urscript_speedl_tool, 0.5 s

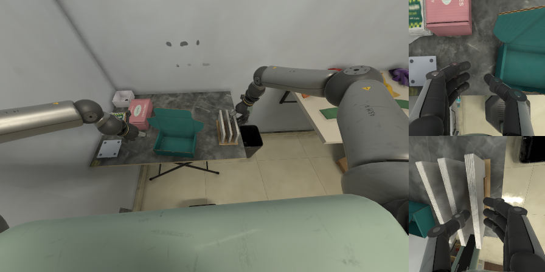R 190 639 524, -23 97 -2, 97 23 6, 24, tips 0 -22 145, 23 21 147, 0 20 146, -23 20 147. L -351 601 393, -6 91 40, 100 8 -4, 26, tips 0 23 145, 23 -20 146, 0 -21 146, -23 -21 147. Camera 753, 0 84 54, 100 0 0

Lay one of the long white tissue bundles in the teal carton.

speedl(in_tool([-0.001, 0.001, 0.002, 0.00, 0.00, 0.00]), a=5) # right
rq_move(224) # right
set_thumb([0.000, 0.009, 0.001]) # right
set_index([0.000, -0.012, 0.000]) # right
set_middle([0.000, -0.011, 0.000]) # right
set_ring([0.000, -0.010, 0.001]) # right
speedl(in_tool([0.000, 0.000, 0.000, 0.00, 0.00, 0.00]), a=5) # left
rq_move(202) # left
set_thumb([0.000, 0.000, 0.000]) # left
set_index([0.000, 0.000, 0.000]) # left
set_middle([0.000, 0.000, 0.000]) # left
set_ring([0.000, 0.000, 0.000]) # left
